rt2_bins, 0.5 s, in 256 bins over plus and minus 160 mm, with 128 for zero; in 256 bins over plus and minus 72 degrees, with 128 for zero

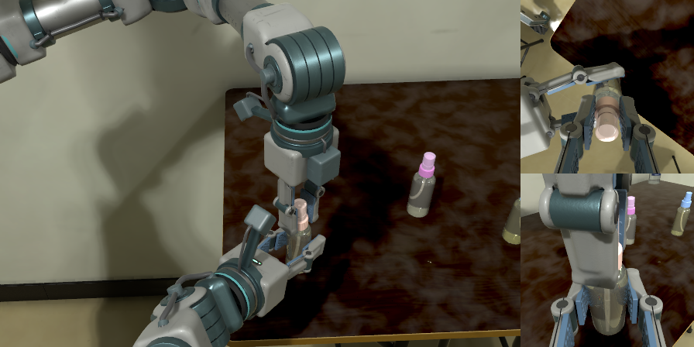R 547 85 140, 55 79 -26, 82 -57 0, 32. L 542 81 192, 0 1 -100, 75 66 0, 23. Camera 520 -424 717, -4 74 -67, 100 3 -2

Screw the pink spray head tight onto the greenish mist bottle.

0 128 128 128 128 128 128 183 128 128 127 128 128 128 123
